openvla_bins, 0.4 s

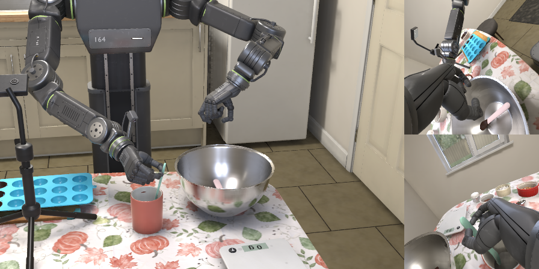R -92 97 1349, 90 43 10, -9 38 -92, 4, tips 15 27 91, 16 48 92, 5 38 54, -9 36 48, -18 35 44. L 39 -28 1505, 0 97 26, 98 -5 20, 16, tips 14 -19 91, 14 -59 92, 5 -37 62, -8 -34 56, -17 -33 50. Camera 772, 1 -92 -39

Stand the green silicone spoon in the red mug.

128 134 130 128 127 128 0 128 128 128 128 128 128 128 128 128 128 128 128 128 128 128 128 128 128 128 128 128 50 128 128 128 128 128 128 128 128 128 128 128 128 128 128 128
